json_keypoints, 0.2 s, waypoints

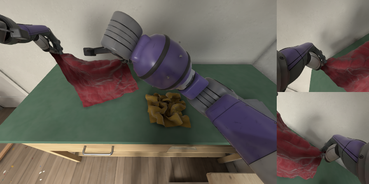R 547 61 362, 29 2 -96, 95 8 30, 0, tips 13 50 121, 22 57 125, 4 54 124, -12 50 121. L 550 321 399, 30 0 -96, -96 1 -30, 0, tips 15 -53 119, 24 -53 124, 5 -58 125, -13 -53 122. Base. Head 0 49. Camera 163 0 606, 66 0 -75, 0 -100 0
{"right": {"points": [511.3, 59.0, 476.6, 537.2, 60.4, 359.0, 556.3, 61.9, 364.9], "thumb": [13.1, 49.7, 120.5], "index": [21.6, 56.7, 125.3], "middle": [4.2, 53.5, 124.0], "ring": [-12.4, 50.4, 121.5]}, "left": {"points": [514.8, 320.6, 513.3, 540.8, 320.8, 395.7, 559.9, 320.7, 401.6], "thumb": [14.8, -53.0, 118.6], "index": [23.7, -52.9, 123.7], "middle": [4.5, -57.6, 124.5], "ring": [-12.8, -52.7, 121.8]}, "base": [0.0, 0.0, 0.000], "head": [0.001, 0.851]}

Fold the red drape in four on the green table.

{"right": {"points": [501.4, 59.9, 494.5, 530.5, 61.6, 377.7, 549.3, 63.3, 384.1], "thumb": [18.6, 69.4, 109.9], "index": [19.6, 38.3, 117.1], "middle": [4.2, 48.1, 121.1], "ring": [-12.4, 50.8, 121.5]}, "left": {"points": [505.1, 321.4, 533.4, 534.1, 321.5, 416.6, 553.0, 321.4, 423.0], "thumb": [18.5, -67.3, 110.5], "index": [20.1, -40.4, 118.4], "middle": [5.0, -49.1, 120.6]}}
